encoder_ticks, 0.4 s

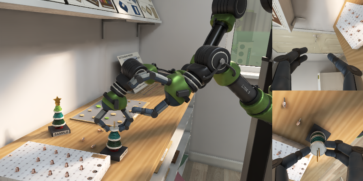R joints -38 28 77 -16 -68 -156, 581 139 897, 0 0 -100, -96 -26 0, 31, tips 0 -25 129, 12 24 130, -12 23 130. L joints 15 -16 144 0 -85 0, 507 338 1092, 96 26 -13, -13 -3 -99, 53, tips 0 35 145, 12 -35 146, -12 -35 146. Torso joints 641. Base. Camera 512 907 1265, -1 -96 -26, -100 0 4
1611,2365,2927,1867,1273,273,31,0,-25,129,12,24,130,-12,23,130,2223,1869,3683,2050,1077,2045,53,0,35,145,12,-35,146,-12,-35,146,641,0,0,2048

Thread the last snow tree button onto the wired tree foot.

1611,2364,2926,1866,1276,274,34,0,-27,129,12,26,130,-12,25,130,2223,1869,3683,2050,1077,2045,53,0,36,145,12,-34,146,-12,-34,146,641,0,0,2048
